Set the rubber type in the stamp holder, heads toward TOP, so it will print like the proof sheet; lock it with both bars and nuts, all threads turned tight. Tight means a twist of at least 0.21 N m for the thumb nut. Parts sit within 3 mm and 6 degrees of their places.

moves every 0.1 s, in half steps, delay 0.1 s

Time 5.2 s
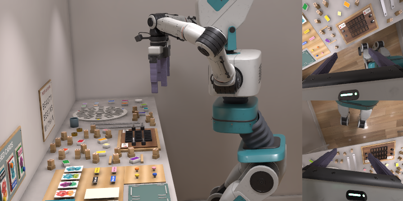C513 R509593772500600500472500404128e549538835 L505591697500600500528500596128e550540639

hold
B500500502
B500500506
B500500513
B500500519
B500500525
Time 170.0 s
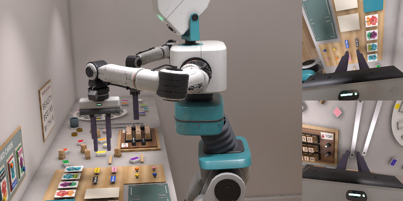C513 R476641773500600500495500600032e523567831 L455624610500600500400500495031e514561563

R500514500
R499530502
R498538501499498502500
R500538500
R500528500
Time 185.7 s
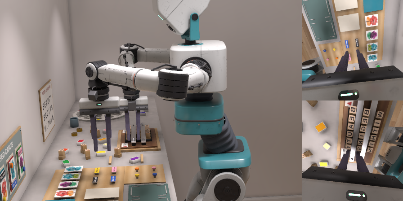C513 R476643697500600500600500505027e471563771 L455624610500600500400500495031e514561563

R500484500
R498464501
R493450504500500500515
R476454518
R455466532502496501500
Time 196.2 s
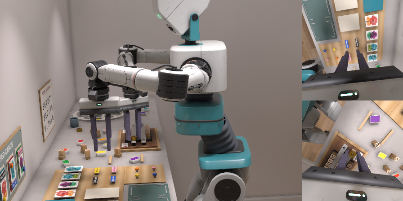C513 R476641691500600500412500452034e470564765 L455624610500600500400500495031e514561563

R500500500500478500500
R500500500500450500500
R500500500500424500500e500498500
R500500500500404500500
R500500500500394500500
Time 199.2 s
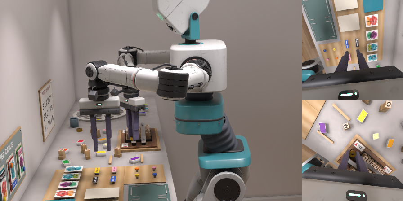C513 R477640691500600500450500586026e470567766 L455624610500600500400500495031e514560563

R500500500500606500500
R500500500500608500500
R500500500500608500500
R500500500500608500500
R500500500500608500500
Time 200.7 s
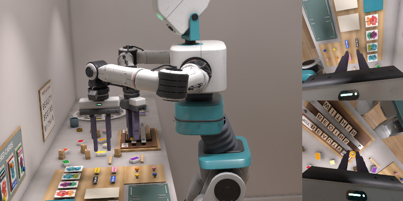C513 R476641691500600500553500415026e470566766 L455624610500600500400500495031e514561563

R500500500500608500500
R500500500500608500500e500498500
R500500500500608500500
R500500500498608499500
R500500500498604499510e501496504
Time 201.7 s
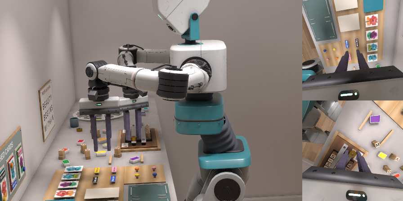C513 R476641692500600500412500452035e470564766 L455624610500600500400500495031e514561563

R500500500500500500500
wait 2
R500500500500478500500
R500500500500452500500
R501500498500426500500
R500500500500404500500e500500500
R500500500500396500500
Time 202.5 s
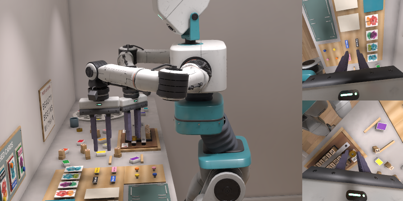C513 R477641691500600500441500419035e470565766 L455624610500600500400500495031e514561563

R500500500500396500500
R500500500500396500500
R500500500500394500500e500498500
R500500500500394500500
R500500500500396500500
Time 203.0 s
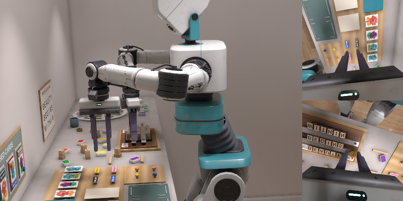C513 R477641691500600500537500407035e470565766 L455624610500600500400500495031e514561563

R500500500500396500500
R500500500500396500500e500498500
R500500500500396500500
R500500500500394500500
R500500500499394502500
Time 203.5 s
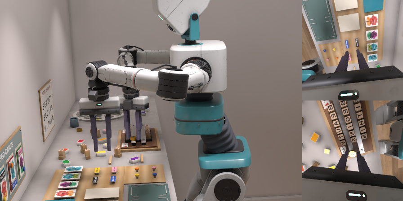C513 R477641691500600500596500472035e470566766 L455624610500600500400500495031e514561563

R500500500499396502500e501494498
R500500500500396500500
R500500500500396500500
R500500500500396500500
R500500500500394500500
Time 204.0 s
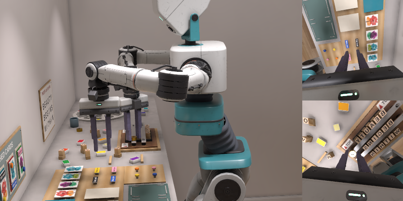C513 R477641691500600500575500566035e470566766 L455624610500600500400500495031e514561563

R500500500500394500500e500496500
R500500500500396500500
R500500500499396502500
R500500500500398500487
R500500500500418500500
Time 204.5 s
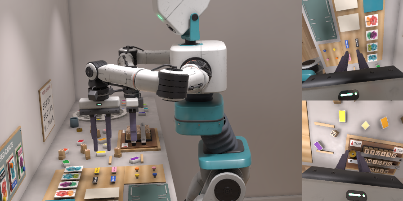C513 R477641691500600500483500599035e470566766 L455624610500600500400500495031e514561563

R501500498500446500500
R500500500500490500500e500494500
R501500498500536500500e500490500
R501500498500572500500
R501500498500596500495
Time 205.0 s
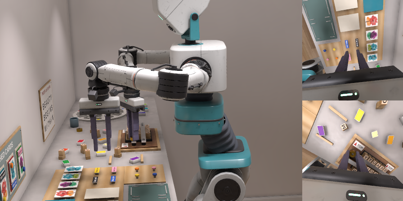C513 R477641691500600500462500593026e470566766 L455624610500600500400500495031e514561563

R501500498500604500500
R500500500500606500500
R500500500500606500500
R500500500500604500500e500494500
R500500500500604500500
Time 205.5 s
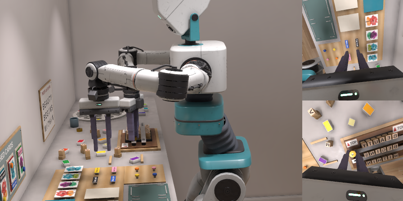C513 R477641691500600500557500582026e470566766 L455624610500600500400500495031e514561563

R500500500500606500500
R500500500500606500500
R500500500500604500500e500496500
R500500500500604500500
R500500500500606500500
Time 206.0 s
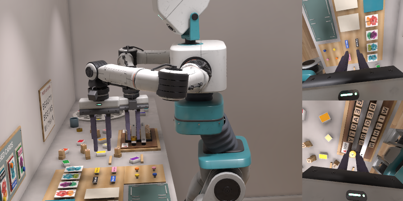C513 R477641691500600500600500495026e470566766 L455624610500600500400500495031e514560563

R500500500500606500500
R500500500500604500500e501494498
R500500500500604500500
R500500500500606500500
R500500500500606500500
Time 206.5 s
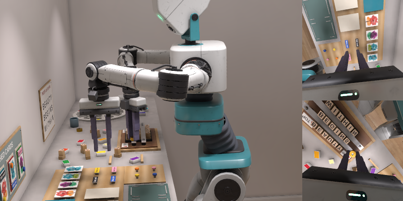C513 R476641691500600500549500413026e470565766 L455624610500600500400500495031e514561563

R501500498500604500500e500492500
R501500498500604500500
R501500498500606500500
R501500498500606500500
R501500498500600500510
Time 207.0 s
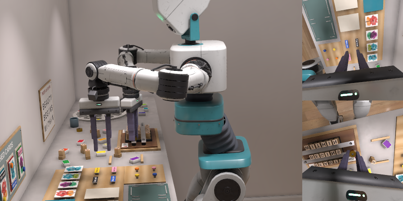C513 R476641691500600500461500408026e470565766 L455624610500600500400500495031e514561563

R501500498500582500509
R501500498500560500500e500494500
R501500498500532500500
hold
hold
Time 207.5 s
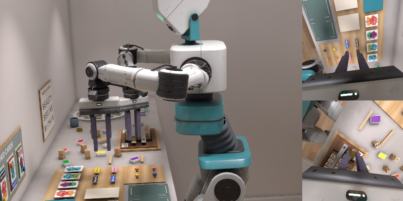C513 R476641692500600500412500453026e470564765 L455624610500600500400500495031e514561563

hold
hold
hold
hold
R499500502498476499500
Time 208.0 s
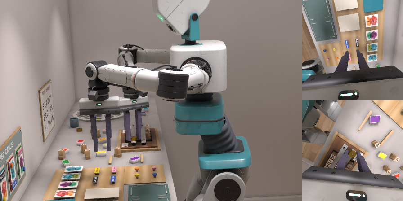C513 R477641691500600500412500452035e470564765 L455624610500600500400500495031e514561563

R500500500500450500500
R500500500500424500500
R500500500500404500500
R499500502500396500500e501496498
R500500500500392500500
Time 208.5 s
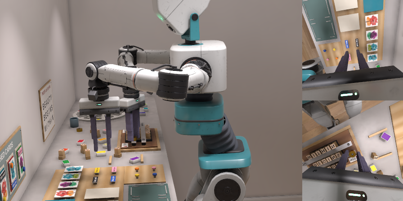C513 R477641691500600500459500409035e470565766 L455624610500600500400500495031e514561563

R500500500500392500500
R500500500500392500500
R500500500500392500500
R500500500500394500500e500494500
R500500500500394500500
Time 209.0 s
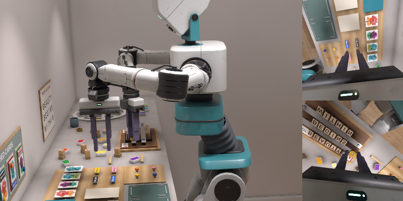C513 R477641691501600500558499419035e470566766 L455624610500600500400500495031e514561563

R500500500500392500500
R500500500500392500500
R499500502499394502500
R500500500499394502500e500498500
R500500500500392500500
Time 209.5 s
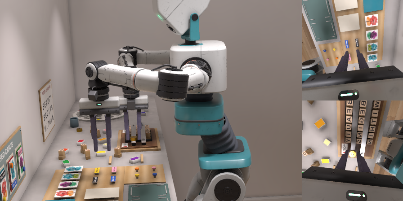C513 R477641691500600500598500518035e470566766 L455624610500600500400500495031e514561563

R500500500502392501500
R500500500500392500500
R500500500500392500500e500498500
R500500500500394500500
R501500498500394500500
